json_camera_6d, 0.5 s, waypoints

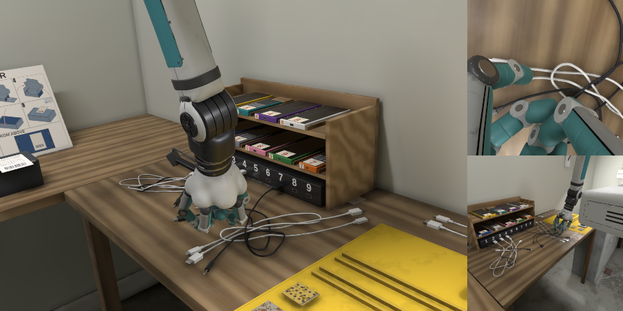R -26 130 851, 4 76 64, 100 -1 -6, 32, tips 0 -33 146, -21 7 90, 15 21 147, 12 2 116, 10 -9 115. Base. Camera 459, -7 -94 -34
{"arm": {"position": [-0.026, 0.130, 0.851], "rotation": [0.043, -0.646, 0.762, 0.998, -0.006, -0.062], "gripper": 0.032, "thumb": [0.000, -0.033, 0.146], "index": [-0.021, 0.007, 0.090], "middle": [0.015, 0.021, 0.147], "ring": [0.012, 0.002, 0.116], "little": [0.010, -0.009, 0.115]}, "base": [0.000, 0.000, 0.000]}

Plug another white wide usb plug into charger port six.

{"arm": {"position": [-0.059, 0.157, 0.782], "rotation": [-0.355, -0.535, 0.767, 0.934, -0.163, 0.319], "gripper": 0.034, "thumb": [0.000, -0.033, 0.146], "index": [-0.020, 0.007, 0.093], "middle": [0.016, 0.021, 0.147], "ring": [0.010, -0.013, 0.100], "little": [0.016, 0.005, 0.100]}, "base": [0.000, 0.000, 0.000]}
